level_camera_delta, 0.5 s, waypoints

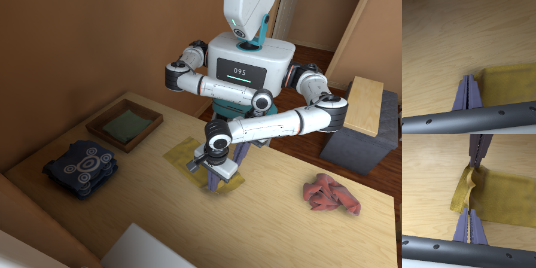R 133 630 474, -23 94 -23, -73 -1 69, 6. L 40 631 371, -1 100 1, -75 -1 66, 2. Base. Camera 690, 0 71 70, 100 0 0

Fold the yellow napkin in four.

R509529490501500497499 L507535488499503500499 B500500500
